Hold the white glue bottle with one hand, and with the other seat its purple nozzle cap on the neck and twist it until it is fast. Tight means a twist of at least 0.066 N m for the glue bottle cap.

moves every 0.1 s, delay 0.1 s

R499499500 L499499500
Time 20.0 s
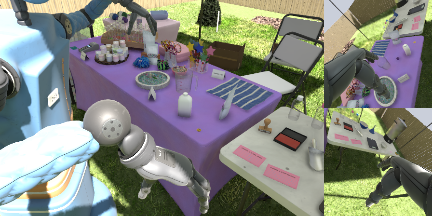C534 R501607329500600500600500500096t517487622i529606624m506607625r482607621e408574295 L474587538500600500400500500096t517513622i529394624m506393625r482393621e398581579

R499502500e504506501 L499502500
R500510500e505516501 L500510500e506515499
R501519500e505523500 L501518500e510528498
R500523500500500501500e504524499 L500522500500500501500e511533498
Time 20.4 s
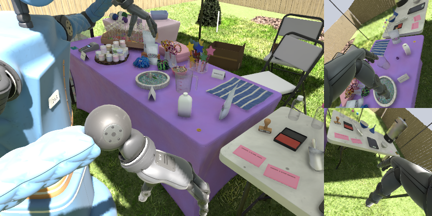C534 R502610329500600500600500500096t517487622i529606623m506607625r482607621e408577295 L474590538500600500400500500096t517513622i529394624m506393625r482393621e399584579

R499521500e503523499 L498521500e511533498
R498515500500500499500e502521499 L497516501e509528498
R497507500e502517499 L497508501500500499500e507519500
R497500500e503509500 L497500500
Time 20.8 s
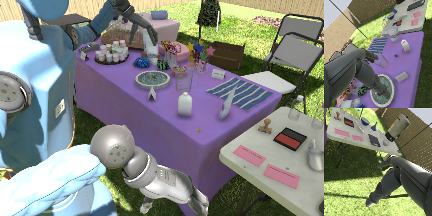C534 R502619329500600500600500500096t517487622i529606624m506607625r482607621e409587295 L474599538500600500400500500096t517513622i529394623m506393625r482393621e403599578

R498497500
hold
hold
hold
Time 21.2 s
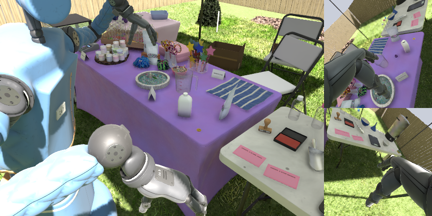C534 R501619329500600500600500500096t517487622i529606623m506607625r482607621e408588294 L474599538500600500400500500096t517513622i529394623m506393625r482393621e404601578

R501502510503500500500t500502500i500499500r500498500 L503502498t500496501i500504501m500505500r500505500
R502505522506500499500t500508502i500496501m500497500 L508503496500499500500t500490502i499510501m500511500r501511500
R504509535510501499500t500503501i500498501m500498500 L515505494t500490501i499511501m500512500r501512500
R505511545512501500500t500499500i500500501 L520508491500498499500t500488501i499512500m500512500r501512500
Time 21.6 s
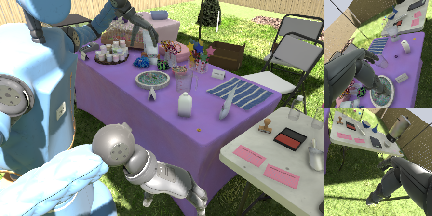C534 R503622338501600509600499499096t517492623i529603624m506605625r482605621e412592295 L478601536500600500400500499084t517504624i528404625m506403625r483403621e404596579

R506512546513501500500i500501500 L522510490500497499500t500489500i499511500m500512500r501512500
R505511543512501499500 L522510491500497500500t500489500i499511500m500512500r501512500e491431501
R505511544512501499500 L523509491500497499500t500490500i500505500m500505500r500505500e499424492
R506512547513501499500 L527511488499498499500t500496500i500505500m500505500r500504500e514433485
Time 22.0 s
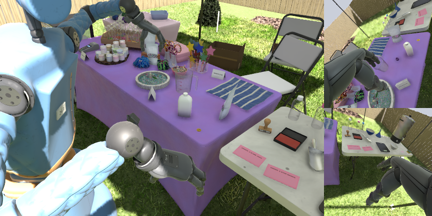C534 R505626357501597525600499498096t517489623i529604624m506605625r482605621e418600298 L487605533499600500400499495061t517493624i527415625m506415625r484416621e402577580

R506513549514501499500 L529512487499498499500t500497500
R506512550514501499500 L528512487499497499500t500493500i500505500m500503500
R506513550514501499500 L528512487499497499500t500499500i500501500m500501500r500501500
R506513550514501499500 L528512487500497499500t500494500i500504500m500502500
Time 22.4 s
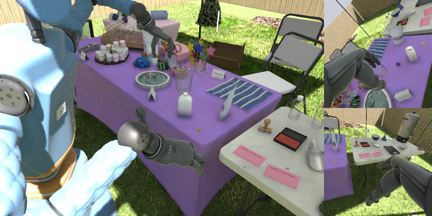C534 R509632379503589545600499496096t517489623i529604624m506605625r482605621e427611305 L499611527500600500400500491051t517486624i527420625m506418625r484418621e410553573

R506513549514501499500 L527514488500497499500t500502500i500499500m500499500
R506513549514501499500 L526516488499498499500m500499500
R506513550514501499500 L524519489499498499500m500499500
R506514550514501499500 L522521490500497500500
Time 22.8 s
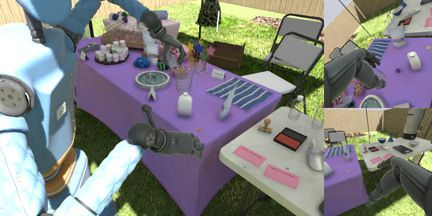C534 R512638402505578563600499494096t517489623i529604624m506605625r482605621e434625316 L512618522500600500401500487051t517487624i527420625m506418625r484418621e425545564

R506514550514501498500 L520523490500497500500i500499500
R506513550514501499500 L518525491500497499500
R506513550514501499500 L515527493500497499500
R505514550513501499500 L513528494500497499500e525516490
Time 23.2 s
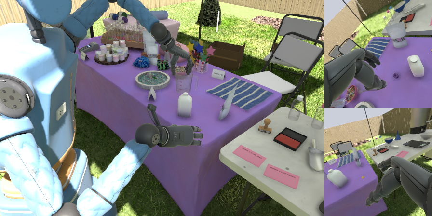C534 R516644426506563578600499493096t517489623i529604624m506605625r482605621e438638332 L521630518500600500402500482053t517488624i527419625m506418625r484418621e438546557

R505514550513501499500 L510529495500497499500e522525496
R506514550514501499500 L507530496500497500500e519526498
R506513550514502499500e494519550 L505531498500497500500e518521494
R506513550514502499500e495516551 L503530498500498499500
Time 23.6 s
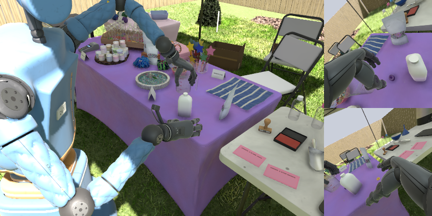C534 R519651452508543590600499491096t517489623i529604624m506605625r482605621e437651357 L526645516500600500403500477053t517488624i527419625m506418625r484418621e449556553

R506514549514502499500e497511549 L500528499500498499500
R506511547513501499500e499504547 L500522499500498499500
R504509538510501499500e500500539 L499516499500498500500
R503505526507501500500 L499510499
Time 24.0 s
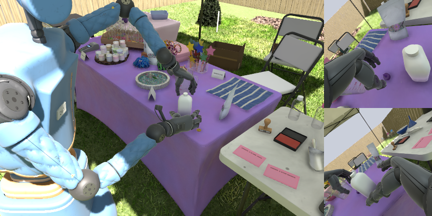C534 R522656471510526596600500490096t517489623i529604624m506605625r482605621e436654373 L526656516500600500403500475053t517488624i527419625m506418625r484418621e453562552

R501502514504501500500 L499505499
hold
hold
hold
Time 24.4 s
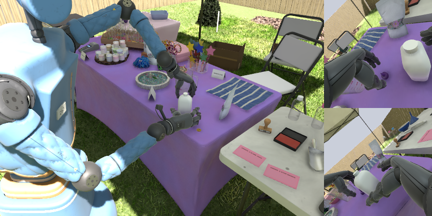C534 R523657477511521597599500489096t517489623i529604624m506605625r482605621e436653381 L526658515500600500403500474053t517488624i527419625m506418625r484418621e454564551

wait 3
R499497498 L498497499
L498496499
hold
hold
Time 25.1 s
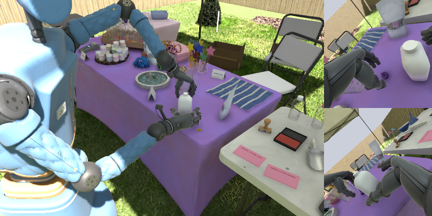C534 R523657476511521597599500489096t517489623i529604624m506605625r482605621e436653380 L526658515500600500403500474053t517488624i527419625m506418625r484418621e454563551

hold
R500499508t500505501i499495501m500494500r500495500 L500507499t500495500i499505500m500506500r501506500
R502499518t500511501i499489501m500489500r501489500e510493513 L500515499t500489500i499511500m500511500r501511500
R502499522t500511501i499488500m500488500r501488500e511491516 L499518499t500488500i499512500m500512500r501512500
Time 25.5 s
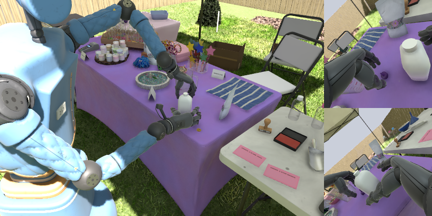C534 R523657479511521597599500489093t517492623i529601625m506602625r482602621e436653382 L526660515500600500403500474048t517486624i526421625m506421625r485421621e454564551

R501499521t500512500i499490499m500488500r501489500e507492519 L499516499t500489500i499512500m500512500r501512500
R500499517t500510500i499491500m500488500r501488500 L499511499t500489500i499512500m500512500r501512500
R500499511t500511500i499490500m500488500r501488500 L499506499t500491500i499506500m500505500r500505500
R500498505t500505500i500495500m500495500r500495500 L499502498t500501500m500502500r500505500
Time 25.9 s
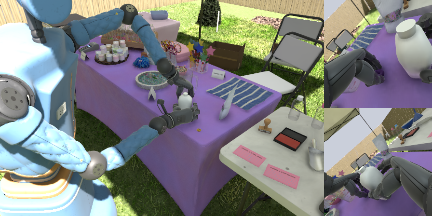C534 R524657487511521597599500489064t517506624i527587625m506586625r484586621e439650389 L527667516500600500403500474021t517473624i525436625m506436625r486436621e457569550

Rt500498500i500496500m500496500r500496500 Lt501494498i500504499m500501499r500504500
Rt500505500i500498500m500499500r500497500 Lt502487495i499508497m500504498
Rt501513500i500495500m500497500 Lt502481494i499510497m500505498
Rt501521498i499492499m500496499
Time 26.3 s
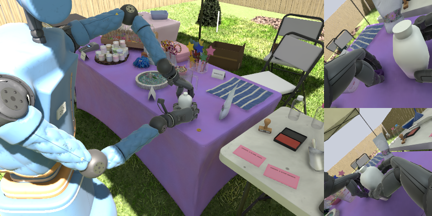C534 R524657488511521597599500489060t517507624i527583625m506583625r484581621e439650391 L527667515500600500403500474019t517472623i525437625m506436624r486441621e457570550

Rt501519498r500497500 Lt502482495i499510497m500506498r500502500
Rt501519498i499490499m500494499 Li499511497
Rm500493499
R499498500r500496499 L498498500
R494494503501499500500 L498491500500499500500
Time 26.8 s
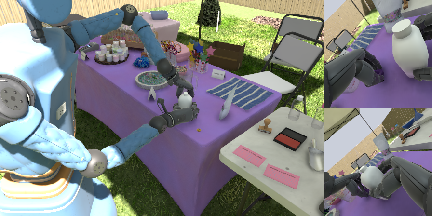C534 R524657489511521597599500489057t517510624i527583625m506583625r484581621e439650391 L527667515500600500403500474018t517471623i525437625m506436624r486442621e457570550

R486490508501497500500 L499481499500497500500t502485496i499509497
R474488517501493499500 L499466499500496500500t502488497i499507498m500505499
R466491524500488499500e514492492 L499455499500495500500
R466495524500487500500e522487489 L497451499500494500500
